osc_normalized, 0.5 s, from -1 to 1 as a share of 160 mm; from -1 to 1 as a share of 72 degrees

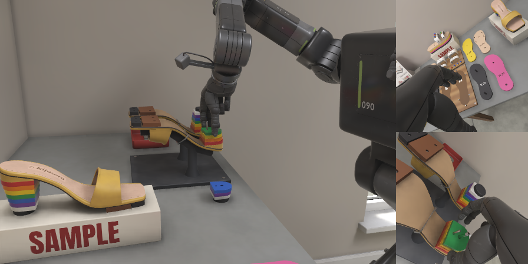R 407 -220 133, 0 0 -100, -12 -99 0, 58, tips 15 10 124, 24 84 125, 6 83 125, -10 40 64, -22 40 57. L 325 265 315, 0 0 -100, -100 0 0, 96, tips 15 12 123, 21 -106 124, 4 -106 125, -13 -107 122, -28 -104 102. Base. Camera 708 535 343, -32 -91 -27, -94 33 1

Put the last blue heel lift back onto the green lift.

[-0.003, 0.002, 0.135, 0.000, 0.000, 0.000, -0.20, -0.001, 0.012, 0.000, 0.000, 0.000, 0.000, 0.000, -0.006, 0.000, 0.000, 0.001, 0.007, 0.006, -0.007, 0.011, 0.000, 0.000, 0.000, 0.000, 0.000, 0.000, -1.00, 0.000, 0.000, 0.000, 0.000, 0.000, 0.000, 0.000, 0.000, 0.000, 0.000, 0.000, 0.000, 0.000, 0.000, 0.000, 0.000, 0.000, 0.000]
